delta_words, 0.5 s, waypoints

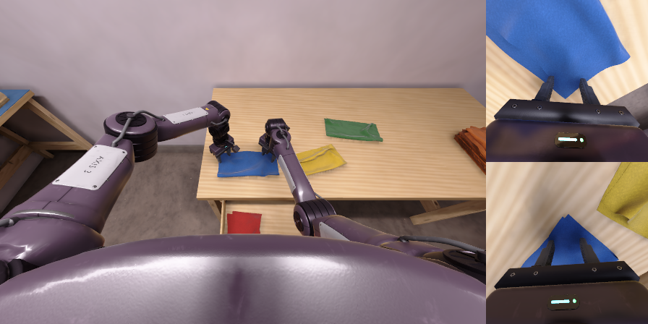R 128 684 455, 0 100 0, 71 0 -71, 50. L -95 683 451, 0 100 0, -71 0 -71, 50. Base. Head 0 58. Camera 1499, 0 85 52, 100 0 0

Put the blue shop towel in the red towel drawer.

R right 3 down 1 away 2 tipaway 0 open 1 L left 3 away 2 B500500500
